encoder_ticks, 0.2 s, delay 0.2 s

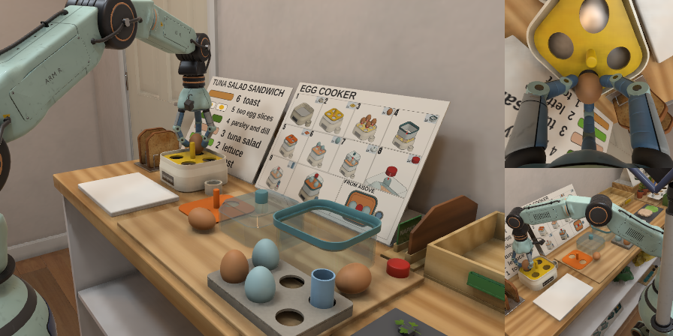R joints -31 48 52 -4 73 -79, 558 332 103, 1 0 -100, -35 94 0, 39, tips 0 -27 147, 23 14 146, -24 14 147. Torso joints 280. Base. Camera -43 -716 395, 58 76 -30, 80 -60 0
1699,2590,2640,2003,2883,1148,39,0,-27,147,23,14,146,-24,14,147,280,0,0,2048

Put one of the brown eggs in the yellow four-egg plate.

1701,2594,2657,2003,2862,1147,24,0,-19,144,16,9,143,-15,7,143,280,0,0,2048
